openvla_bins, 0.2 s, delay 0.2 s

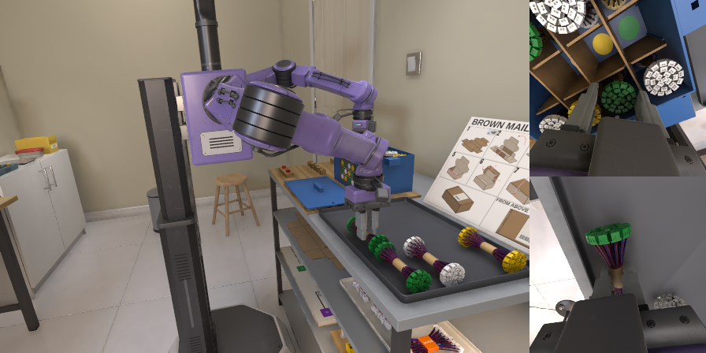R 253 140 766, 7 96 29, 98 -13 18, 17. L 348 -83 1111, 5 97 25, -48 25 -84, 53. Base. Camera 407, -7 -96 -29

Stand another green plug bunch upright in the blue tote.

134 98 137 144 126 131 21 123 114 111 107 136 121 185 128 128 128
